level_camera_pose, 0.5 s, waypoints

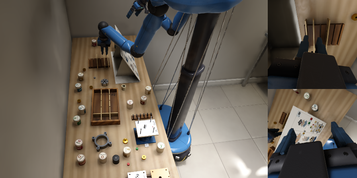R 30 818 1636, -46 87 20, 65 17 74, 94. L -176 1026 1413, 0 100 -1, -100 0 7, 22. Base. Camera 2017, 3 71 71, 100 -5 0
R508704659454587520565517574094 L456757603500600499400500507022 B500500500

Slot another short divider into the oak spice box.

R507704659 L440769619500600500401500485022
